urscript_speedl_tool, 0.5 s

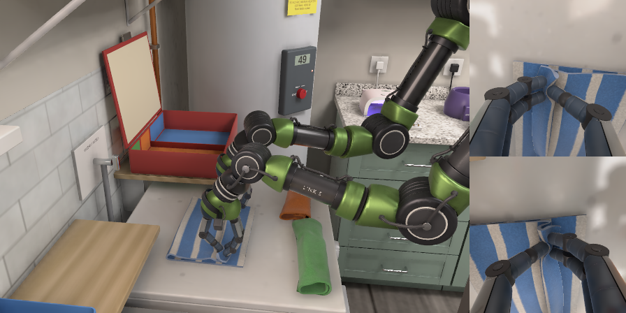R 5 600 974, 4 100 -1, 99 -4 -13, 0, tips 0 -7 143, 12 8 145, -12 8 146. L -22 599 780, 4 100 -1, -99 4 13, 0, tips 0 8 142, 12 -10 145, -12 -9 145. Base. Camera 628, 0 42 91, 100 -1 0

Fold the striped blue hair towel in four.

speedl(in_tool([0.000, -0.017, -0.065, 0.07, 0.02, 0.01]), a=5) # right
rq_move(255) # right
set_thumb([0.000, 0.000, 0.000]) # right
set_index([0.000, 0.000, 0.000]) # right
set_middle([0.000, 0.000, 0.000]) # right
speedl(in_tool([0.001, 0.017, -0.065, -0.07, -0.01, 0.00]), a=5) # left
rq_move(255) # left
set_thumb([0.000, 0.000, 0.000]) # left
set_index([0.000, 0.000, 0.000]) # left
set_middle([0.000, 0.000, 0.000]) # left
set_base([0.000, 0.000, 0.000])
